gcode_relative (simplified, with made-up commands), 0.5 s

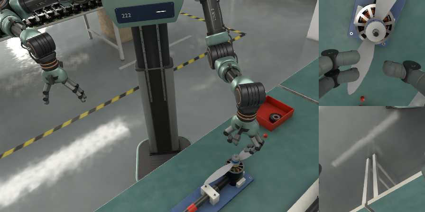R 322 -353 293, 0 0 -100, 0 100 0, 126, tips 0 -75 146, 12 74 147, -12 74 147. L 538 294 162, 0 0 -100, -64 -77 0, 25, tips 0 21 129, 12 -21 130, -12 -22 130. Base. Camera 1121 46 868, -77 -3 -64, 4 99 -10

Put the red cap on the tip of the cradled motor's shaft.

T1 G91 G1 X-0.5 Y0.6 Z0.4
T2 G91 G1 X-80.2 Y79.0 Z-21.1 A0.2 B0.2 C-5.7 S13.0
T2 M100 (thumb) 0.0 -2.7 -0.7
T2 M100 (index) 0.0 4.0 -1.2
T2 M100 (middle) 0.0 3.1 -0.3
